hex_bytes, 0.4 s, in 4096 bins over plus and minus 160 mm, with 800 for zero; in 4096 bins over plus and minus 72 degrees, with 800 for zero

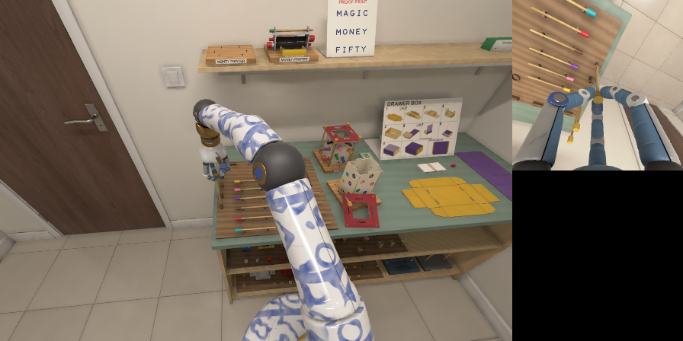R -144 556 567, -2 100 1, -100 -2 2, 9, tips 0 -12 146, 11 7 146, -12 6 146. Base. Head -2 43. Camera 1563, 0 68 73, 100 0 0

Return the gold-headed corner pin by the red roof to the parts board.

7FF7FC885800800800FFF800800800800800800800800800800800800800800
